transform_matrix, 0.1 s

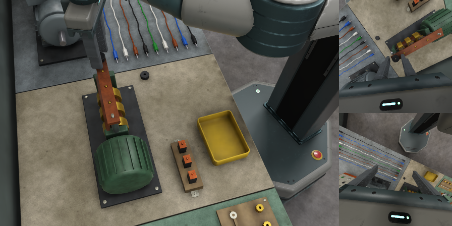R 322 -301 399, 0 0 -100, 0 100 0, 128. L 669 -136 191, 0 0 -100, 62 78 0, 40. Camera 809 380 763, -29 -45 -85, -85 52 2
right matrix: -1.000 0.001 -0.002 0.322 0.001 1.000 0.003 -0.301 0.002 0.003 -1.000 0.399; gripper: 0.128
left matrix: -0.783 0.622 0.001 0.669 0.622 0.783 -0.001 -0.136 -0.001 0.000 -1.000 0.191; gripper: 0.040

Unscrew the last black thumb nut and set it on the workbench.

right matrix: -1.000 0.001 -0.001 0.322 0.001 1.000 0.002 -0.301 0.001 0.002 -1.000 0.399
left matrix: -0.783 0.622 0.000 0.669 0.622 0.783 -0.001 -0.136 -0.001 -0.001 -1.000 0.191; gripper: 0.036
